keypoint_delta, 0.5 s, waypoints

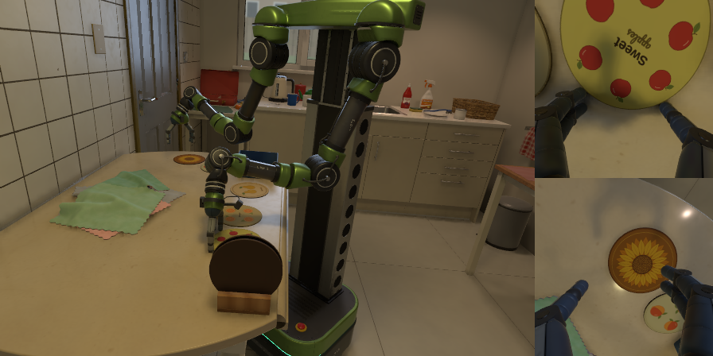R -417 460 1637, -1 100 0, 85 0 53, 100, tips 0 -59 145, 12 58 146, -12 58 146. L -131 551 885, 0 100 1, -1 1 -100, 101, tips 0 59 145, 12 -59 147, -12 -59 147. Base. Camera 1342, 2 36 93, 100 -6 0

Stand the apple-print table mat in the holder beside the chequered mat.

R500500500t500499500i500500500m500500500 L519502498502499505500499496t500500500i500502500m500500500 B500500500
